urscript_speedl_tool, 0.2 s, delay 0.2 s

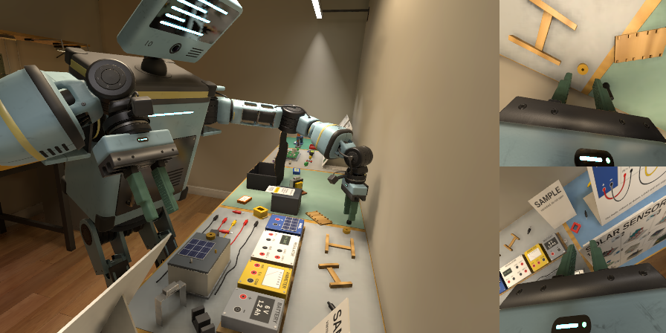R -128 193 399, 44 83 -35, -60 -1 -80, 27. L 372 429 910, 0 100 -1, -1 1 100, 40. Base. Camera 505, 1 29 96, 100 -5 0

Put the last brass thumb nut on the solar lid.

speedl(in_tool([0.000, 0.000, 0.000, 0.00, 0.00, 0.00]), a=5) # right
rq_move(193) # right
speedl(in_tool([0.000, -0.001, 0.006, 0.00, 0.00, 0.00]), a=5) # left
rq_move(162) # left
set_base([0.000, 0.000, 0.00])
